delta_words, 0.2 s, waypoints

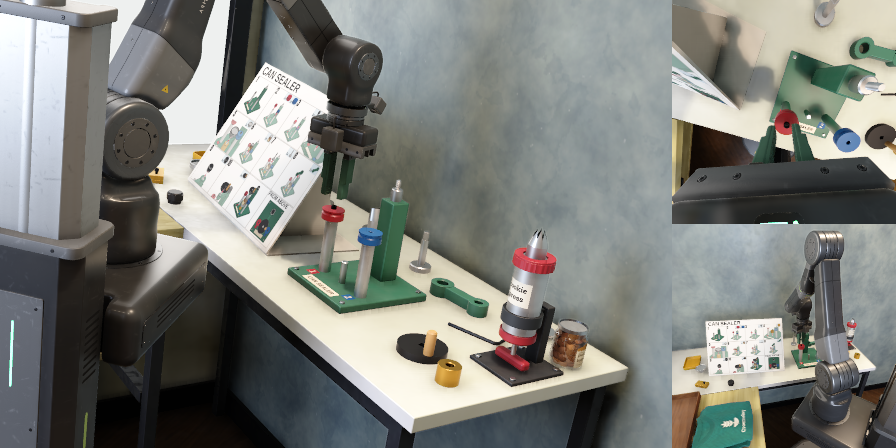R 67 478 1564, 0 100 0, 84 0 -55, 22. Base. Camera 642, 5 33 94, 99 -14 0

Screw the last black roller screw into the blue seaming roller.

R left 17 up 23 away 19 ccw 15 open 4 B500500500
